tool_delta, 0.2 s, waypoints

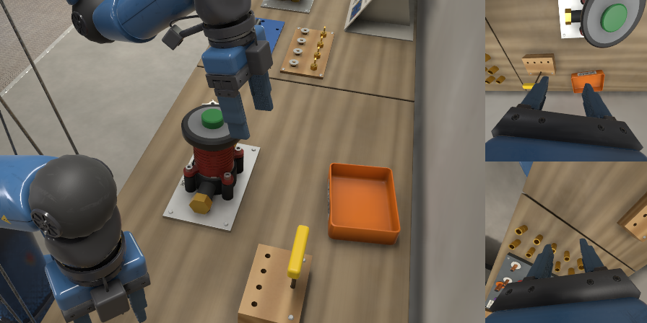R -148 558 297, -1 100 -1, 86 1 51, 52. L 20 459 571, 23 96 -13, 48 1 88, 66. Base. Camera 711, 1 70 72, 100 -2 0

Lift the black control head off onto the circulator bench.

R497552495499500518500 L544525508501502504500 B500500500
